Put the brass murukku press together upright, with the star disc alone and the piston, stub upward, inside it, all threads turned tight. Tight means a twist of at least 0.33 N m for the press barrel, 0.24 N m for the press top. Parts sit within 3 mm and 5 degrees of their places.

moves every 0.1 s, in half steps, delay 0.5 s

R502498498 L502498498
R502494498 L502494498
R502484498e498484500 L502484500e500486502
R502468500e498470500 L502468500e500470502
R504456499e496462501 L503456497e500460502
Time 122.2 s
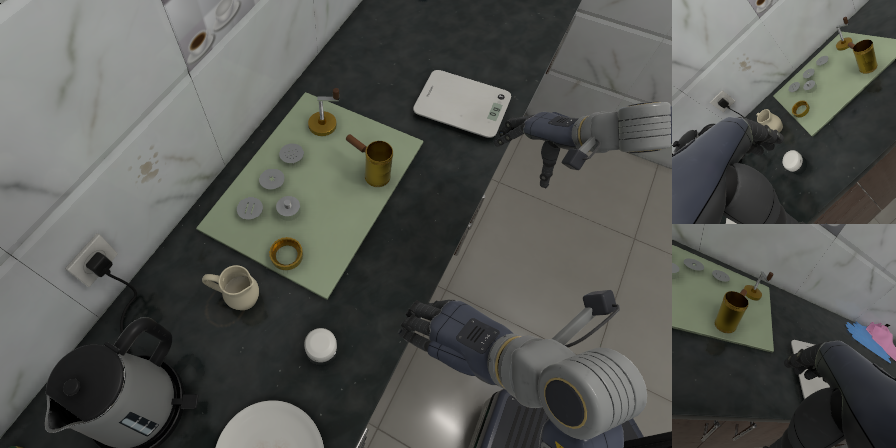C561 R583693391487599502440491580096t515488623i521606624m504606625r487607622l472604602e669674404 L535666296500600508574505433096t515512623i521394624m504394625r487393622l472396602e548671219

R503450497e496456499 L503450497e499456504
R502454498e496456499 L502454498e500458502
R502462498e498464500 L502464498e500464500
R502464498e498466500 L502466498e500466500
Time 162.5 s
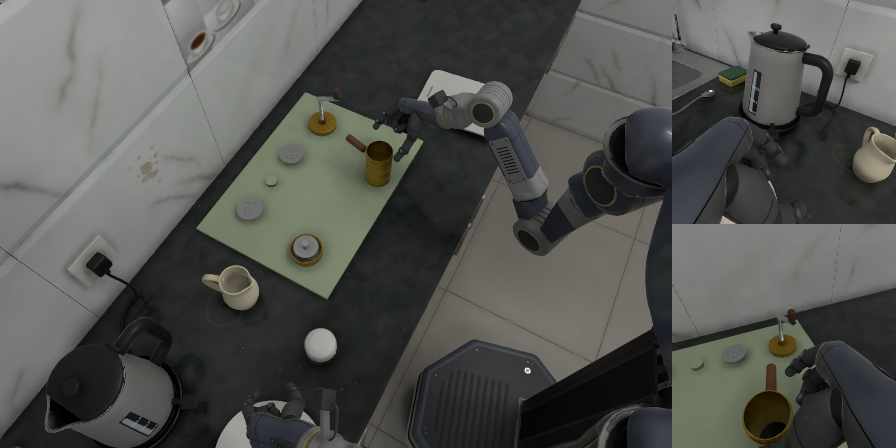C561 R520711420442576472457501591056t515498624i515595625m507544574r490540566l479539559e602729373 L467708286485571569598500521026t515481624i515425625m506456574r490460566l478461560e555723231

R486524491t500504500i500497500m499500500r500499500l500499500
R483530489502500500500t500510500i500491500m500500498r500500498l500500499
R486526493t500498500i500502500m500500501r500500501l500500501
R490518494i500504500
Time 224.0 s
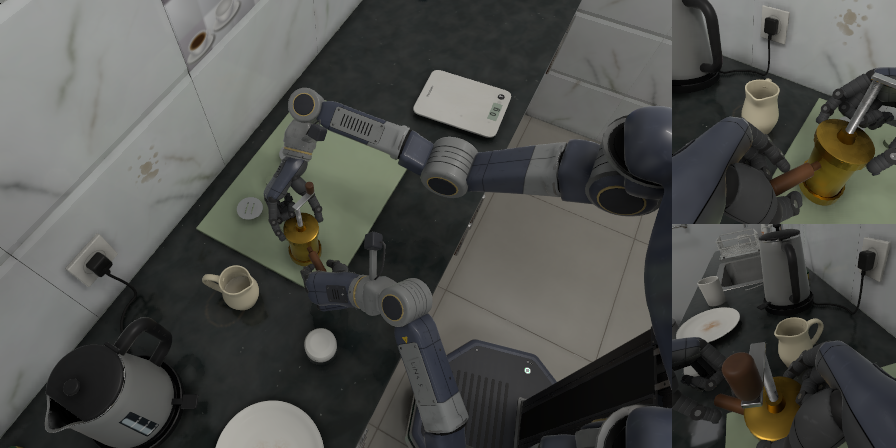C561 R474716369534572439412500452046t515504624i515587625m507544574r490540566l478539559e548693387 L485723349483571569597500524012t515472624i515434625m506456575r490460566l479461560e543722254

R513500495498584500500m500500497r500500497l500500498
R513500493498588500500m500500497r500500497l500500498 Li499501500
R511500493500590500500m500500497r500500497l500501498
R510500492500586500500
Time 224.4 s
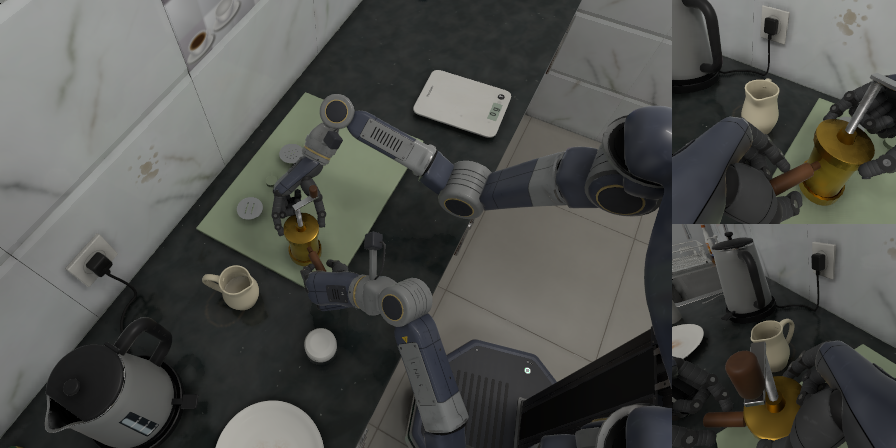C561 R474716369510572432401500485045t515505624i515587626m507544572r490540564l479539557e559707383 L485723349483571569597500524012t515472624i515434625m506456575r490460566l479461560e543722254

R508500492500574502500m500500497r500501497l500501498 Li500502500
R505500493502552502500
R503498495502530500500
R502498498500512500500m500501498r499501499l500501499
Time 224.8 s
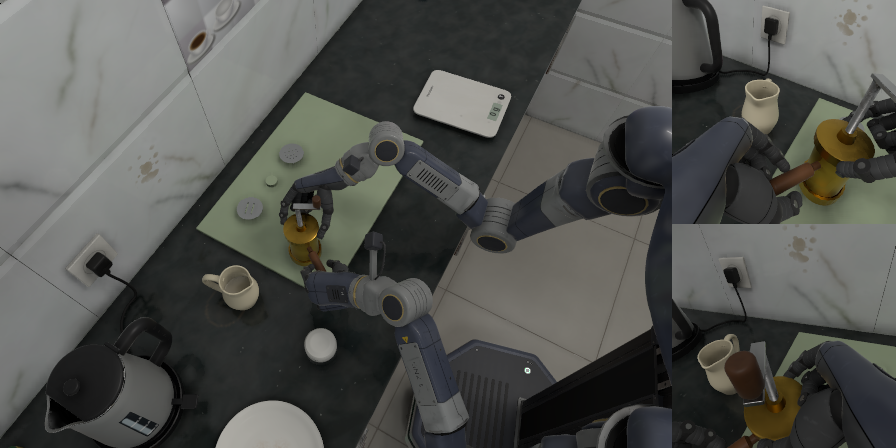C561 R475716369467572439412500548045t515506624i515587625m507544568r490540560l479539555e576723372 L485723349483571569597500524012t515472624i515434625m506456575r490460566l479461560e543722254

R500498500
hold
Rt502516500r500502499l500500499
Rt501510500i501492500r500501500 Li500501499
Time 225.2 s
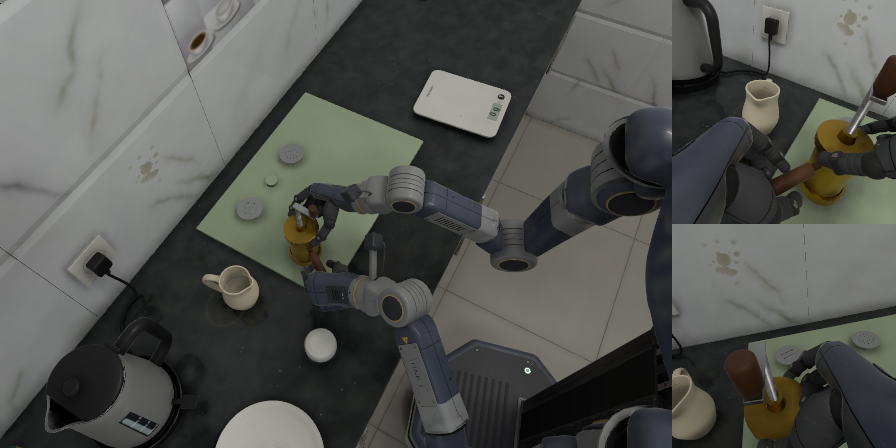C561 R476716368442572462444499583045t515506624i514587625m507544564r490541557l479541552e584727362 L484723349483571569597500524012t515472624i515434626m506457575r490460566l479461560e542722254

R500498500500502500500t500502500i500499500r500499500l500500501
R500500500500498500500t500499500i500501500l500500501
R500500502500484500500t500498500i500503500
R498500502500464500500t500497500i500504500
R495500505502438500500t500495500i500506500m500499502r500500501l501500501
R493500506502420500500t501497500m500499506r500500502l500500503
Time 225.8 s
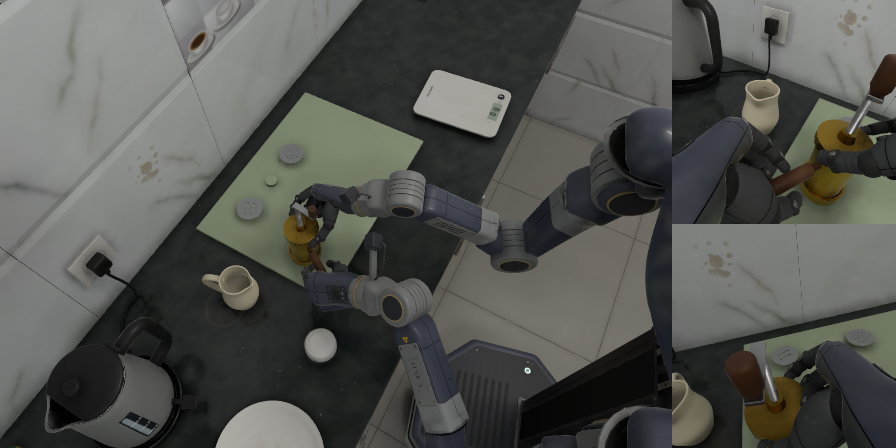C561 R476716368441571463446499584046t514505624i514587625m507545563r490543556l478542551e584727362 L484723349483571569597500524012t515472624i515434626m506457575r490460566l479461560e542722254

R491498506500410500500i501502500m500498507r500499505l501498505
R491496504500408500500m500500506l500499503
R492496502500410500500m500500505l501498503
R493496497500416500500m500501504r500500502l501499503
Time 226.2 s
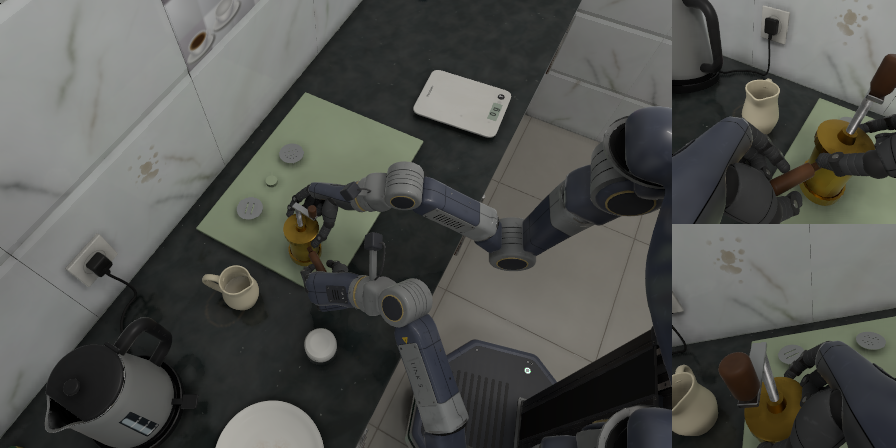C561 R475716368447572455436500576050t514502624i514590625m507545563r490541556l478542552e583727363 L484723349483571569597500524012t515472624i515435625m506456575r490460566l479461560e542722254

R493496497500428500500r500500502 Li500500501
R495496497500438500500r500500502
R497498495500446500500r500500502l500500501
R497498495500456500500r500500502
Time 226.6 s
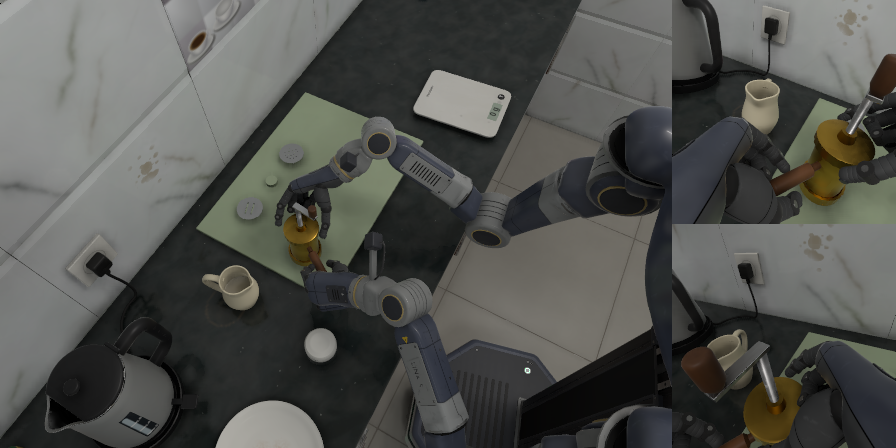C561 R474716369485572433402500522055t515499624i515594625m507543570r490540561l478540556e571719376 L484723349483571569597500524012t515472624i515435625m506456575r490460566l479461560e543722254

R499498496502468500500r500500502
R502500498502484502500
R503500497 Li500501499
R503498497500500500500
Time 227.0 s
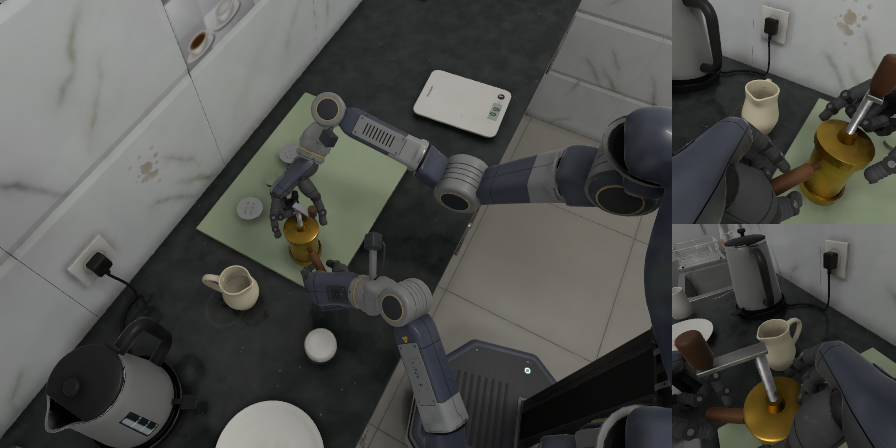C561 R474716369524572435406500465055t515499624i515594625m507544574r490540564l479539559e554701386 L484723349483571569597500524012t515472624i515434626m506456575r490460566l479461560e543722254

hold
hold
Rt500506500i500495500
R504500499t500514500i500487500
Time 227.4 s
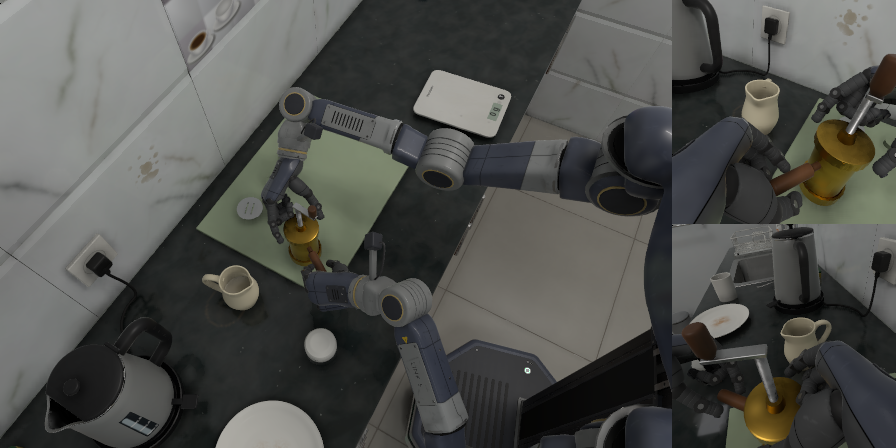C561 R473716369539572443418500443055t515499624i515594625m507544574r490540566l478539560e545687387 L484723349483571569597500524012t515472624i515434626m506457575r490460566l479461560e543722254

Rt500514500i500488500
R504498499500502500500t500504500i500498500
R504498499500514500500t501515500i501486500m500500498r500500498l501500499
R504500499500528500500t502528498i502473498m500500497r500500497l501500497
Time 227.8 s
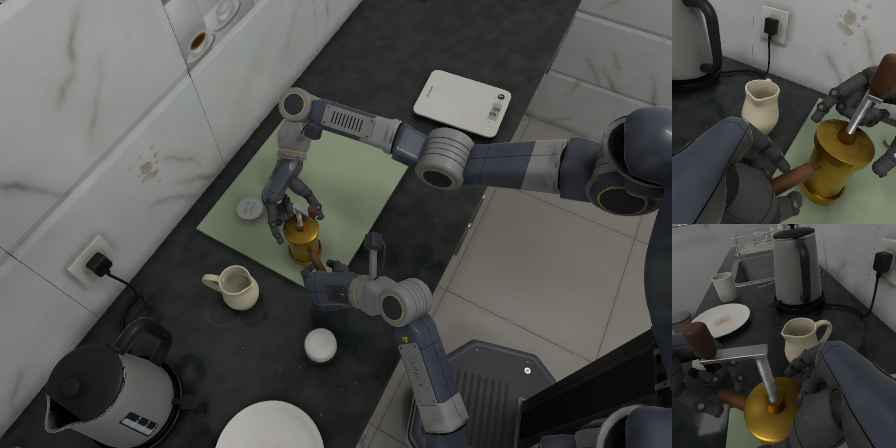C561 R473716369539572443418500443055t515499624i515594625m507544574r490540566l478539560e545686387 L484723349483571569597500524012t515472624i515434625m506456575r490460566l479461560e543722254

R508500500500542500500t503536495i503467495m500500497r500500497
R510500500500552500500m500500497r500500497l501500497
R510500500500556500500t503537494i503467494m500500497r500500497
R510500498500562500500m500500497r500500497l501500498
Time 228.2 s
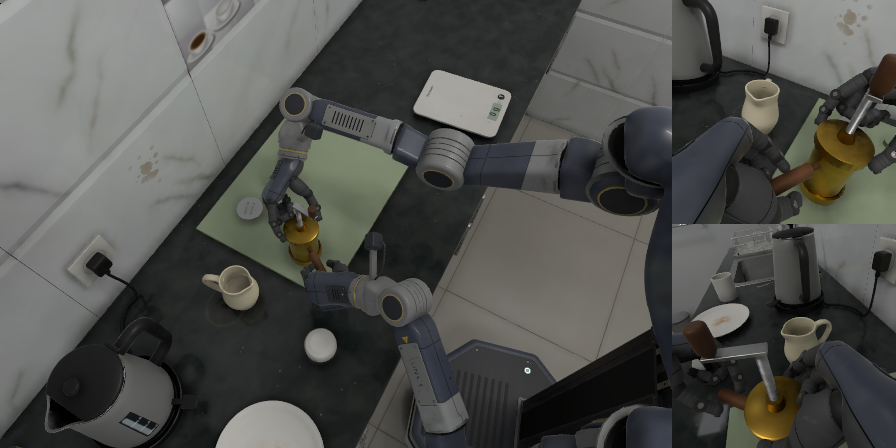C561 R474716369538572442417500445046t515505624i515588625m507544574r490540566l478539559e545687387 L485723349483571569597500524012t515472624i515434625m506456575r490460566l479461560e543722254

R512500497500566500500m500500497r500500497l500500498
R509500496498558502500
R507500494498546502500m500500497r500501497l500501498
R505500495500542500500
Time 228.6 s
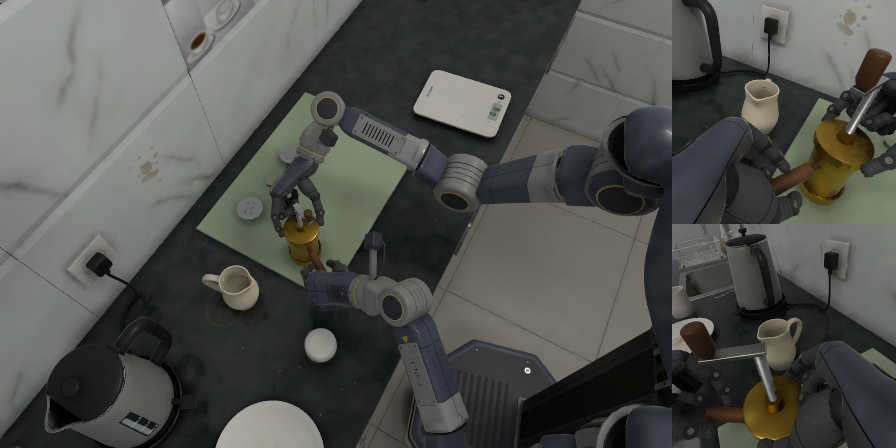C561 R474716369517573433403500475044t515506624i516586626m507544570r490540562l479539556e556704385 L485723349483571569597500524012t515472624i515434625m506456575r490460566l479461560e543722254

R503500495500540500500
R503500495500536502500t505536494i501467494m500501498r500501499l500501499 Li500504500
R503500495500532502500 Li501505499
R501500496502520502500 Li501506499
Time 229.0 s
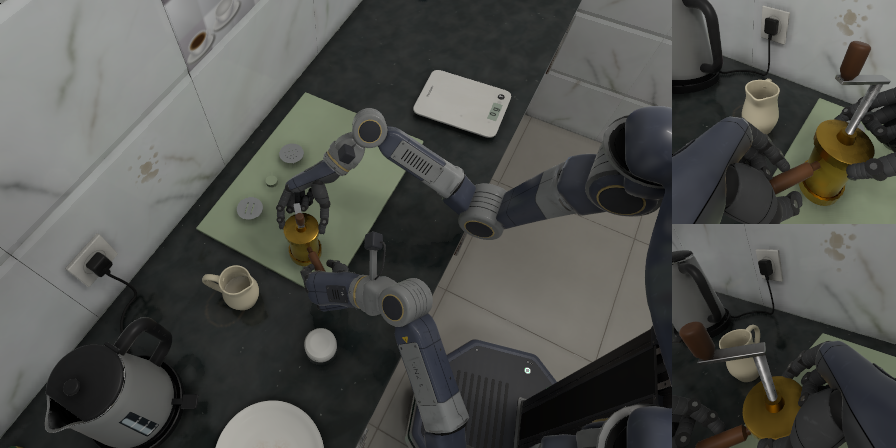C561 R475716369486572432402500520044t514506624i517586626m507544566r490540559l479539554e570718377 L485723349483571569597500524012t515472624i515433625m506456575r490460566l479461560e543722254

Rt508536494r499501499l500501499 Li501507499
R500500500500504502500
Li500508498
Rt506531496i501471496r500501500 Li501509498
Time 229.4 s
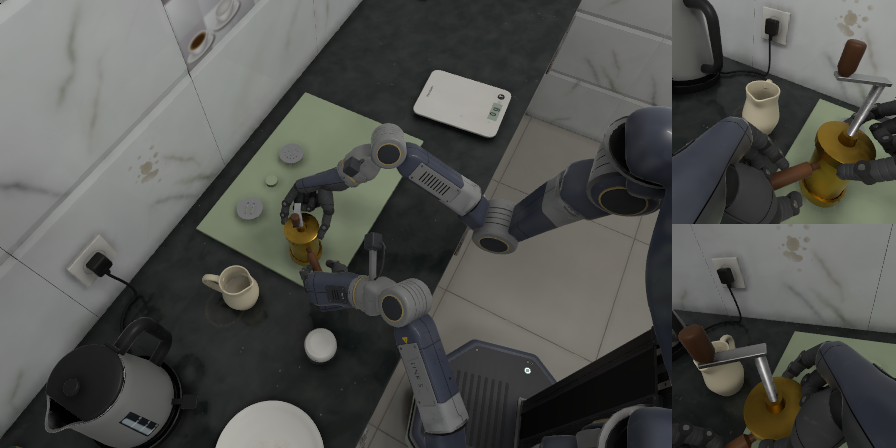C561 R475716369468572438411501546044t513506624i516586626m507545563r490541557l479541552e576723371 L484723349483571569597500524014t515472624i514430626m506456575r490460566l479461560e542722254

Rt502513500i500488500
Rt500499500i500501500r500499500 Li501509498
Rt500498500i500502500r500499500 Li501509498
Rt500498500i500503500 Li501509498
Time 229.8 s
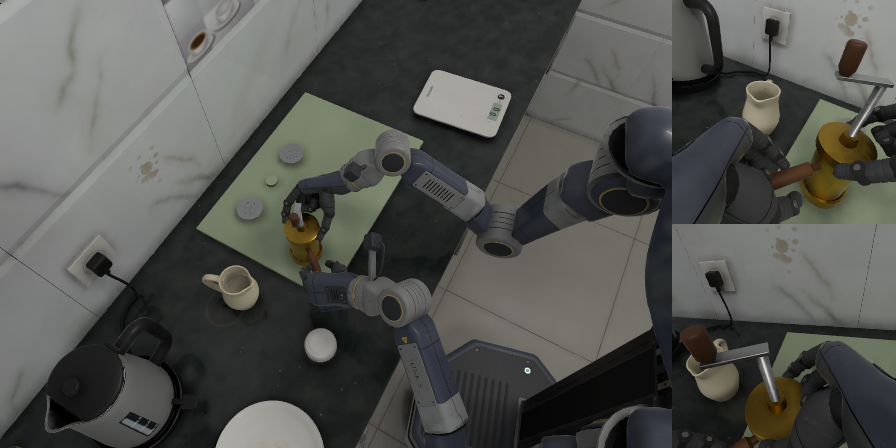C561 R475716369465572440414500551044t513506624i516586626m507545563r490542556l478542551e578725369 L484723349483571569597500524013t515472624i515431626m506456575r490460566l479461560e542722254

R507498511t501498500i500504500
R516496525t502491500i500510500m500499504r500499502l500500502 Li500502499
R524504535t502490500i499510500m500499506r500499506l500499504
R528518541500498500500t502493500i500507499m500500506r500499505l501498506 Li499499500
R517550529498492500500t501499500m500500506l500499503 Li499498501
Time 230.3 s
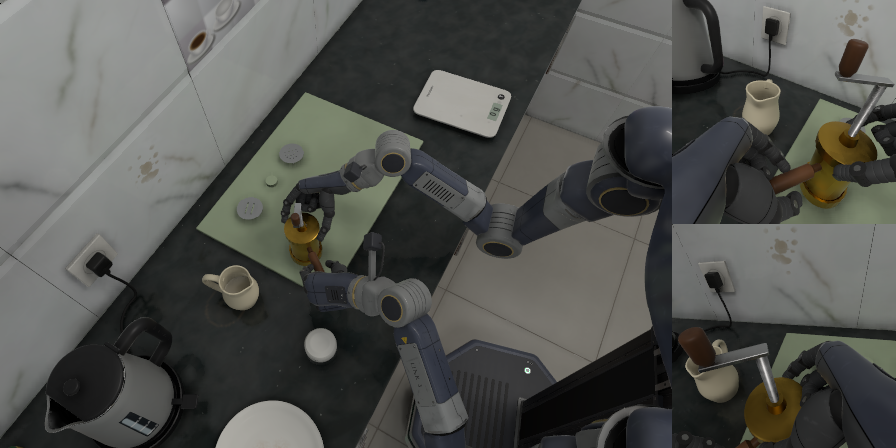C561 R475716369464572441414500551048t512503624i516587626m507545563r490541556l478542551e579725369 L484723349483571569597500524011t515472624i515436625m506457575r490460566l479461560e542722254

R502584510498488500500i500501500m500499505r500500502l500500502 Li499497501
R492586490498490500500r500500502l500500502 Li499497501
R488566476498492500500m500500502r500500502 Li499497500
R487542470500494500500r500500502 Li500497500
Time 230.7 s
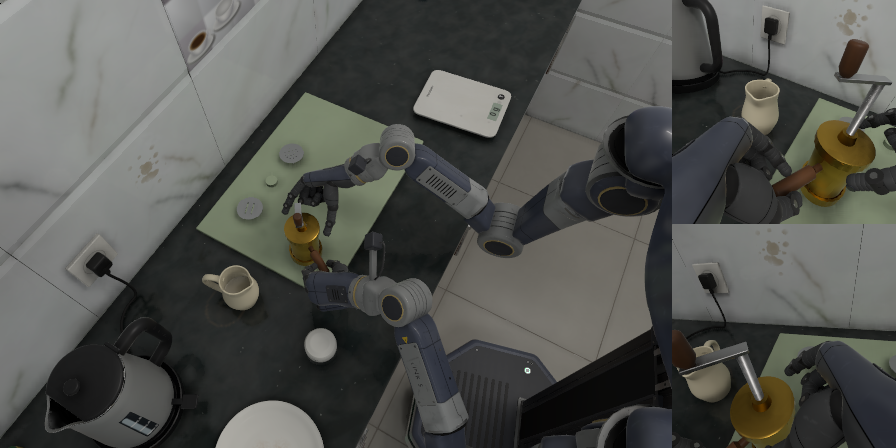C561 R478716374464572441415499552062t514494624i515598626m507544566r490540559l478541553e580725370 L485723349483571569597500524009t515472624i516440624m506457575r490460566l479461560e542722254

R490524474r500500502l500500501
R493512477500498502500r500500502
R494508481
R495504489l501499501
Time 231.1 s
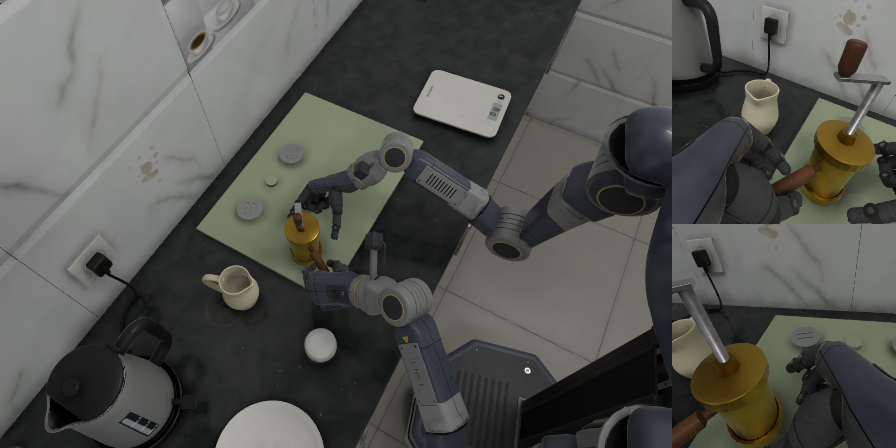C561 R479731377468571437411500546064t515493624i515601625m507543573r490540563l478540557e585727369 L485723349483571569597500524010t515472624i515437625m506456575r490460566l479461560e542722254

hold
Rm499500501
hold
Rt500503500 Lt500501500
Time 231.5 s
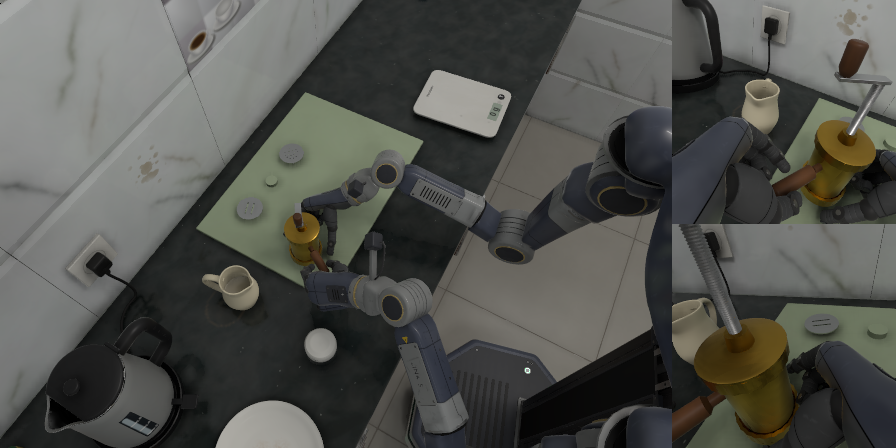C561 R476738371470571436410500543064t515494624i515600625m507544574r490540565l478540559e585727367 L485723349483571569597500524011t515472624i515434625m506456575r490460566l479461560e542722254

R502500498t500512500i499491500
R502500498500500498500t500513500i500490500
R502502498t500512500i500491499
Rt500499500i500491499
R500500498500500502500t500499500i500489500
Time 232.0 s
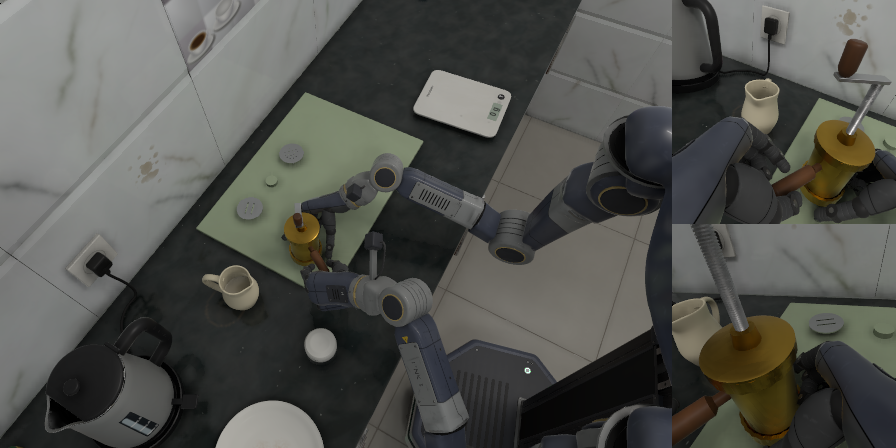C561 R476739370470571436410500543063t515494624i515600625m506543574r490540566l479539560e585727367 L485723349483571569597500524012t515472624i515434625m506456575r490460566l479461560e542722254

Rt500512500i500492500m501500500r500500499l500500499
R501500496t501528498i502482499m501500497r500500497l500500497
Rt502540494i503471496
R502500498t502538494i503470496m500500497r500500497l501501497 L495498495
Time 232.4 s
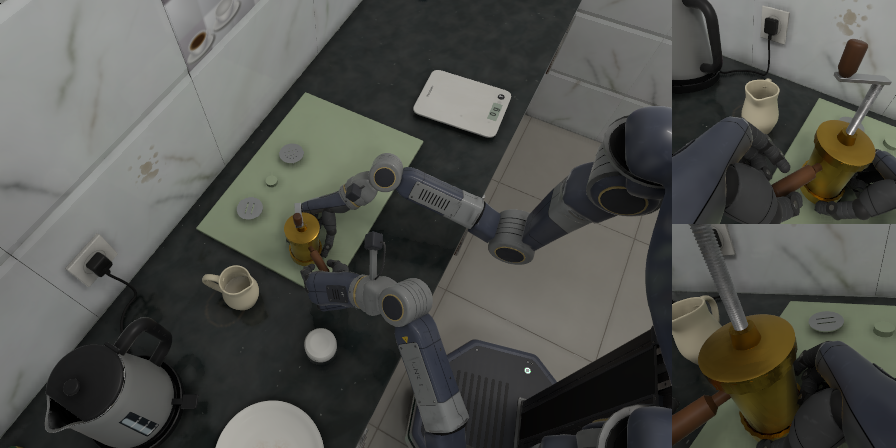C561 R476739370470571436410501543047t515504624i515588625m506543574r490540566l479539560e585727367 L485723349483571569597500524012t515473624i515434625m506456575r490460566l479461560e542722254

Rt503538493i503467494m500500497r500500497 L481498490
Rm500500497r500500497l501501498 L475500487
Rm500500497r500500497l500500498 L475500489e488492490
L477498491t501498500
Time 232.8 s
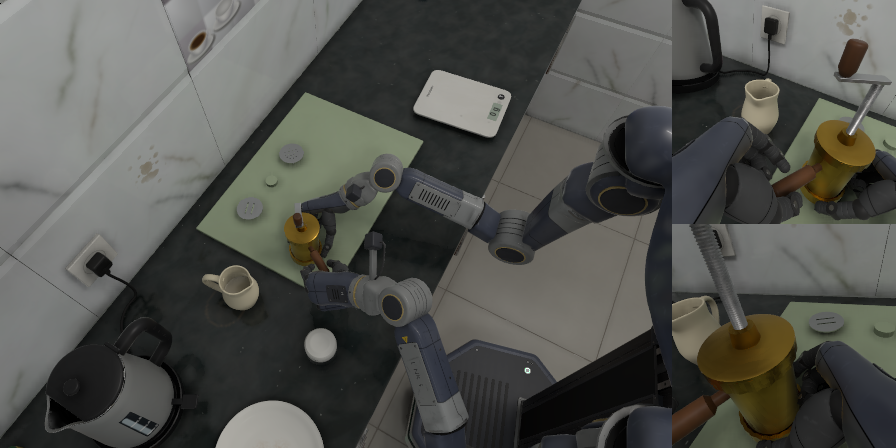C561 R476739370470571436410500543045t515505624i515585625m507544572r490540564l479539557e585727367 L485723349483571569597500524012t515473624i515434625m506456575r490460566l479461560e542722254

Rm500500497r500501497l500500498 L478498495
L481500498t501496500
Rm500500497l500501498 L483500498
L483500498t501495500
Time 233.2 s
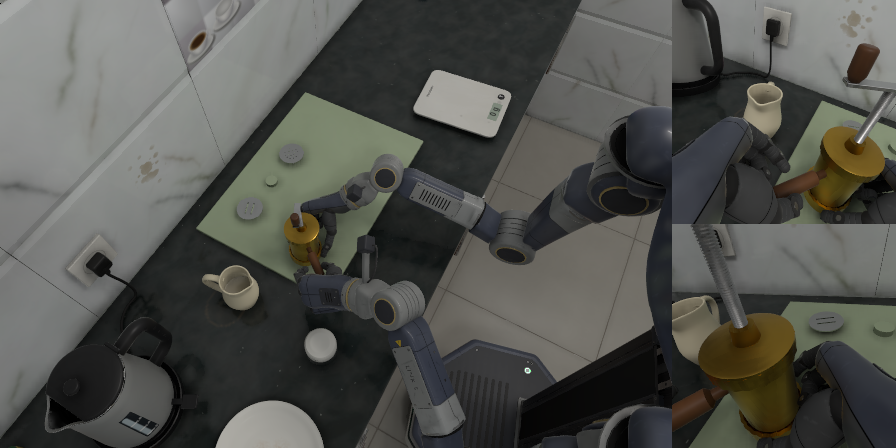C561 R476739370470571436410500543043t515507624i515586625m507544568r490540561l479540555e586727367 L481723348483571569597500523014t515474624i515434625m506456575r490460566l479461560e542721253

Rt501534494i503466494m500501498r499501499l500501499 L483498498
Lt501494499
Lt501493499
Rm500501500r500502499 L498500500t501493498
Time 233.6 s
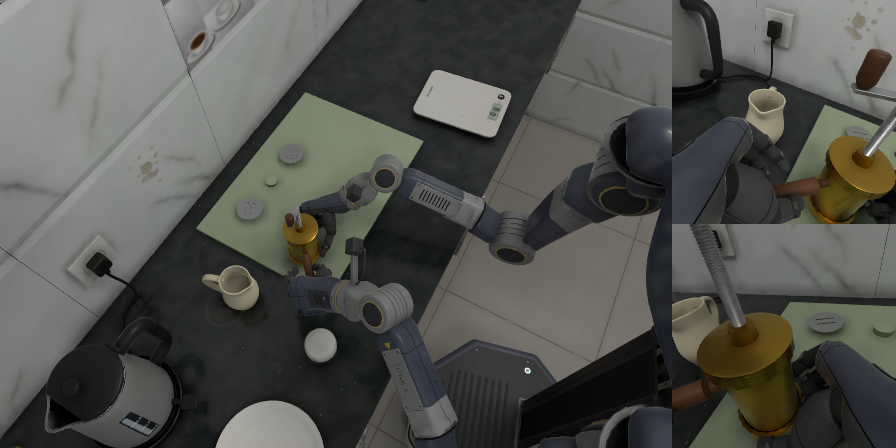C561 R476739370469571436410500543042t515508624i515586625m507544565r490541557l479540552e586727367 L476723347484571569597500523015t515475625i515434625m506456575r490460566l479461560e539720252

hold
Lt502493498
L496498499
L490498500
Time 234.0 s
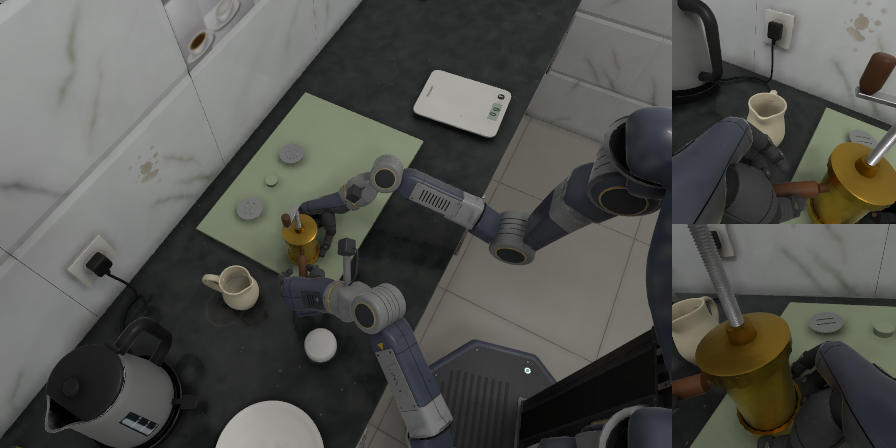C561 R475739370469571436410499543042t516509624i514586625m507545563r490541557l478542551e586727367 L474723347484571569597500523015t514475625i515434625m506456575r490460566l479461560e538719252

L488498501
L488500503
L490500502t503494499
hold
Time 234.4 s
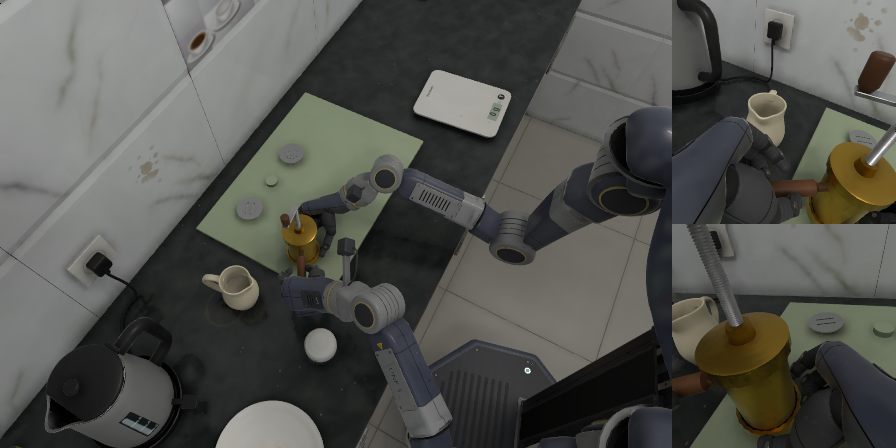C561 R476739370469571436410499543042t516509624i514586625m507545563r490543556l478542551e586727367 L473723347484571569597500523013t514473624i515434625m506456575r490460566l479461560e538719252

Rt498533494i505465494
Rt501533492i505467492
Rt502515496i501488496m500501498r500501498l500500499 Lt499503501
Rt503501502i500498501m500500499r500500499 Lt499505501r500500499
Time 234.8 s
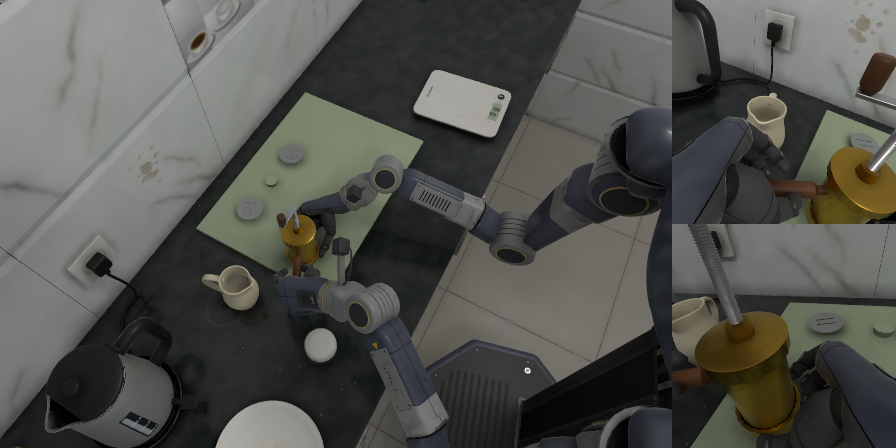C561 R476739370469571436410499543041t517510625i514586625m507545563r490543556l478542551e586727367 L471723347484571569597500523013t514473624i515434625m506456575r490460566l479461560e537718252

Rt501480508i498519507m500498504r500498504l500500502 Lt499505501
Rt499459507i497536506m500497510r500497509l501498507
Rt500454504i499538502m500500508r500498509l501497508 Lt499501500
Rt501460497i500526497m500500506r500499506
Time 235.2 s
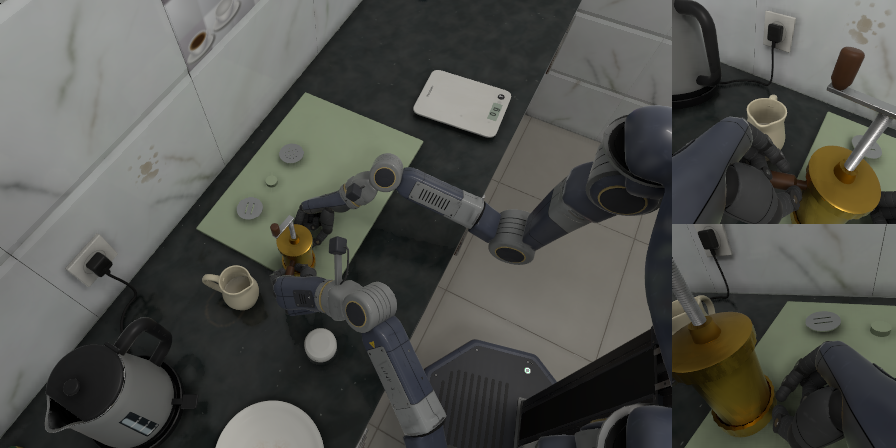C561 R476740371469571436410500543000t515542618i518556621m507545563r490543556l478542551e586727367 L470722347483571568597500524007t517467623i515434625m506456575r490460567l479461560e536718253

Rt500472493m500500504r500500502
R497496497500494500500t500488496i500504499r500500501l500500501
R494494493500484500500t499501501r500500501
R490494490500478500500t499507503e473488525
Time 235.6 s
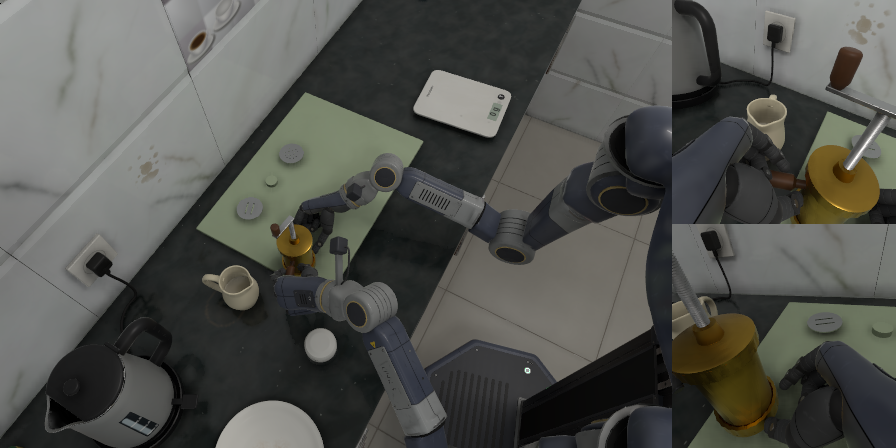C561 R476739370470571436410500543032t516517627i515584628m507543569r490541562l478540555e585727367 L470722347483571568597500524012t516472624i515434625m506456575r490460566l479461560e536718253

R489496488500478500500 Li499500501
R492496494500484500500
R499496496
hold
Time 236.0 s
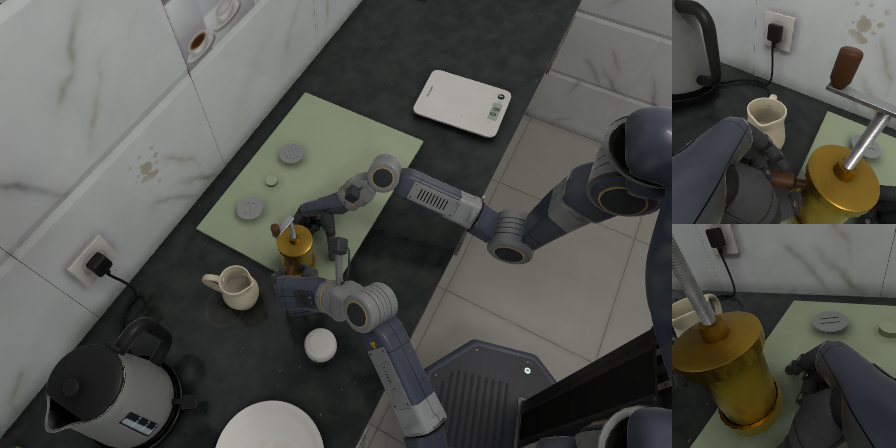C561 R475739369473571435408500539072t515484622i515599626m507543574r490540565l478539559e585727367 L470722347483571568597500524012t515472624i515434625m506456575r490460566l479461560e536718253

Li500501499
hold
R499500494
R497500488
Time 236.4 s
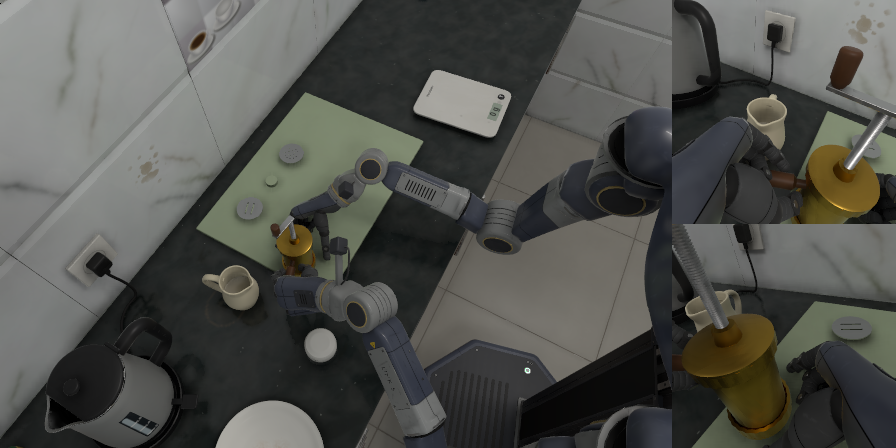C561 R473739367482571432403501526066t515491624i515602625m507543574r490540566l478539559e579725372 L470722347483571568597500524012t515472624i515433626m506457575r490460566l479461560e536718253

R496500484
R496498482
R496498484 Li500501500
R498500490
R499500494
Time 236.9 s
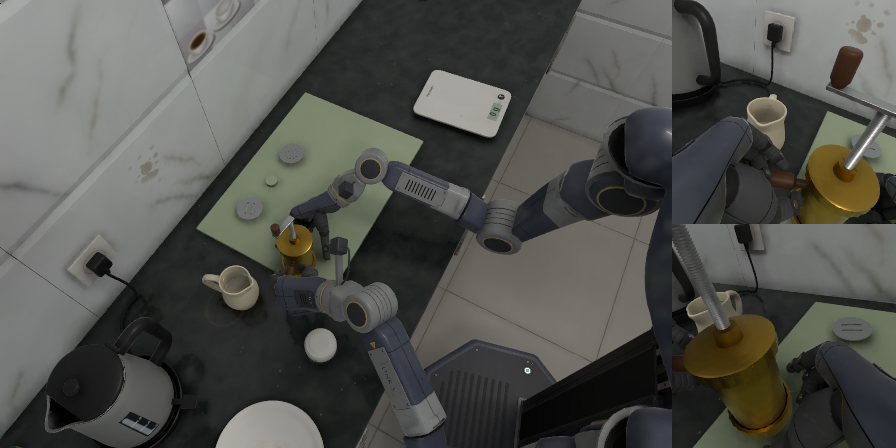C561 R473739367482571432404500526066t515491624i515602625m507543574r490540566l478539559e579724372 L470722347483571568597500524012t515472624i515434625m506456575r490460566l479461560e536718253

Rm499500501
Li501501500r500501500
Rm500501502
Rt500501500
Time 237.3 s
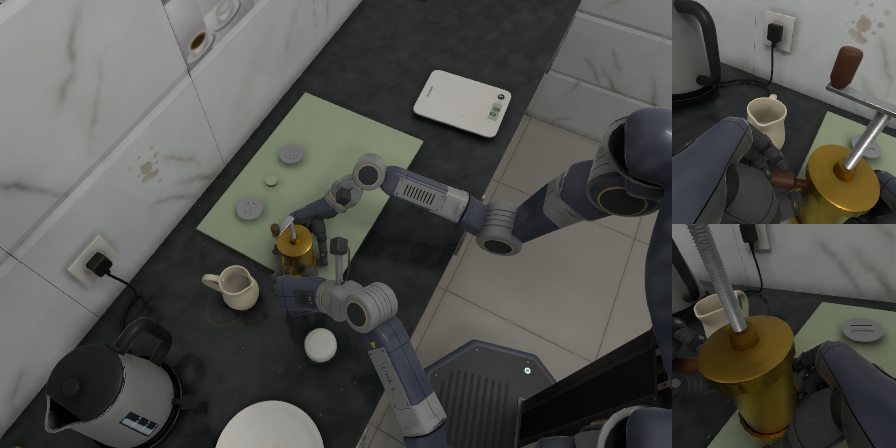C561 R472739363482571432404500526066t515491624i515602625m507543574r490540566l478539559e579725371 L470722347483571568597500524012t515472624i515434625m506456575r490460566l479461560e536718253

Rt500510500i500491500
Rt500513500i500489500m500500501
Rt500512500i500489500 Li499500499
Rt500512500i500489500 Lr500499500
Rt500502500i500493500 Li499500500
Rt500510500i500494500m500500501r500500499
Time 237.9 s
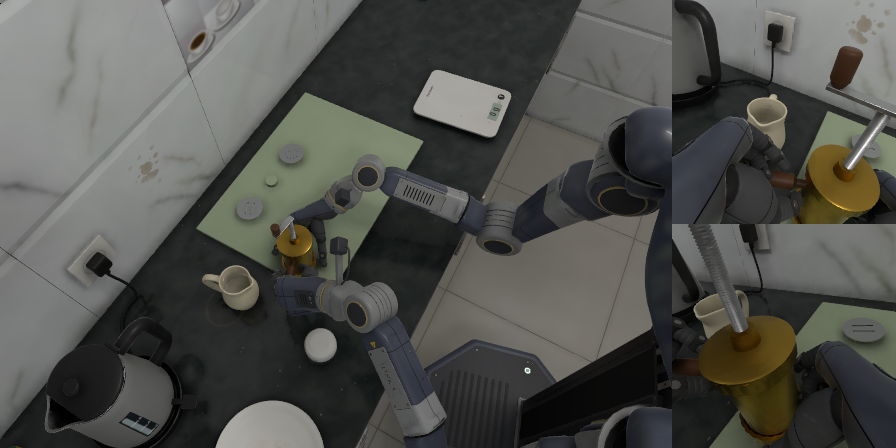C561 R472739363482571432404500527066t515492624i515602625m506543573r490540566l478539559e579724371 L470722347483571568597500524012t515472624i516434626m506456575r490460566l479461560e536718253

Rt501524499i501482499m500500498r500500497l501501498
R501500494t502536495i502470496m500500497
Rt503536494i503470495m500500497r500500497l501501497
Rt503538493i503468494m500500497r500500497 Li500501500
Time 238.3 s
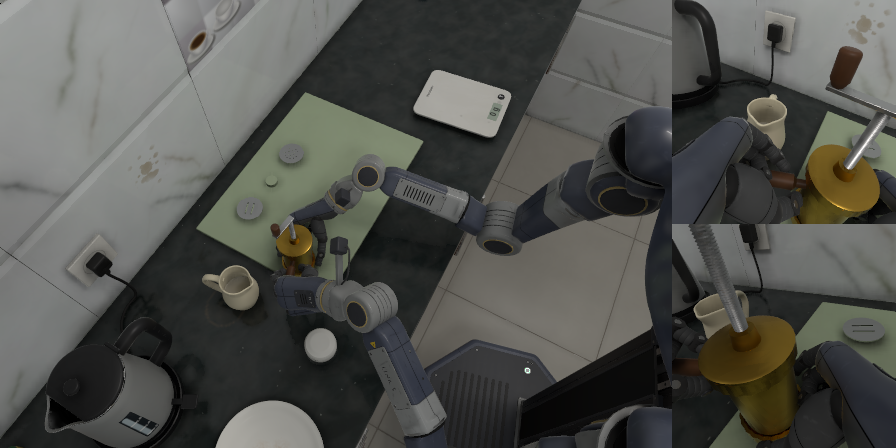C561 R472739363482571432404500527046t515504624i515587626m506543573r490540566l478539559e579724371 L470722347483571568597500524012t515472624i515434625m506456575r490460566l479461560e536718253

Ri504468494m500500497r500500497l500500498 Lr500501500
Rt503537494i504467494m500500497r500500497l500500498
Rm500500497l500500498 Lr500501499
Rm500500497r500501497l500501498 Lr500500499
hold
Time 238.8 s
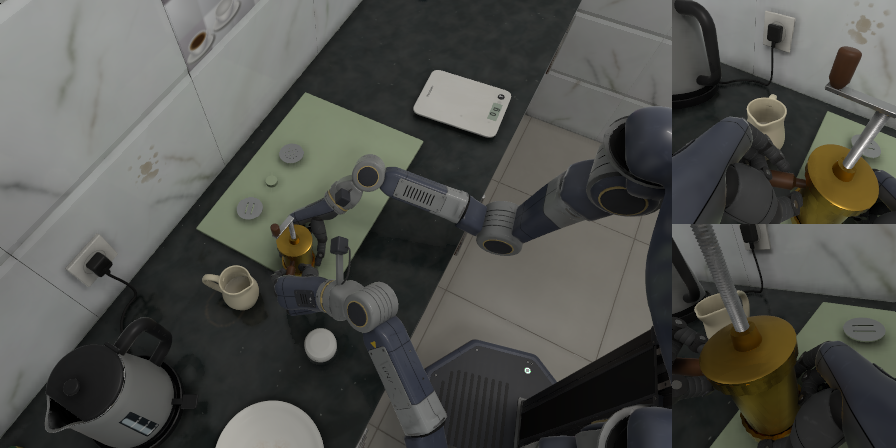C561 R472739363482571432404500526043t514506624i514585625m506544570r490540563l479540557e579724371 L470722347483571568597500524012t515472624i515433625m506456575r490459566l479461560e536718253

Rm500501498l500501498
Rm500501498r500501499
hold
Li500502499
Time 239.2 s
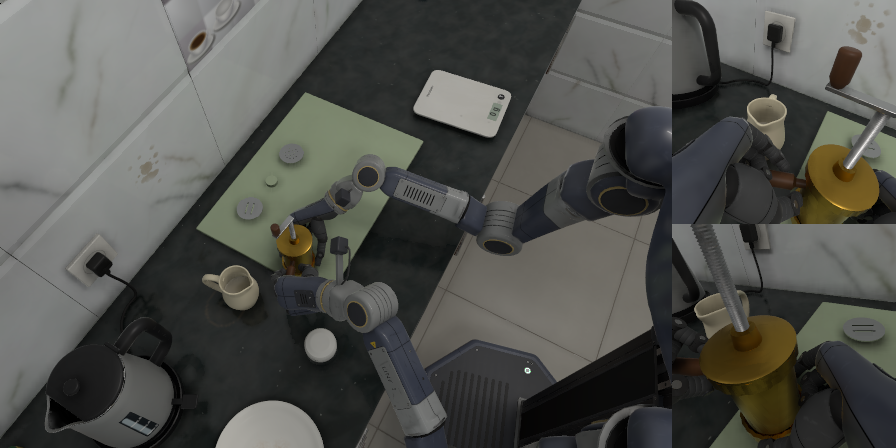C561 R472739363482571432404501527043t514506624i515585625m506544565r490540559l479540553e579724371 L470722347483571568597500524012t515472624i515434626m506457575r490460566l479461560e536718253

R500500500r499501499
R502500510
R505500521 Li500501500
R505500532
R506500536500498500500
R505498532500494500500
R503498522500488502500
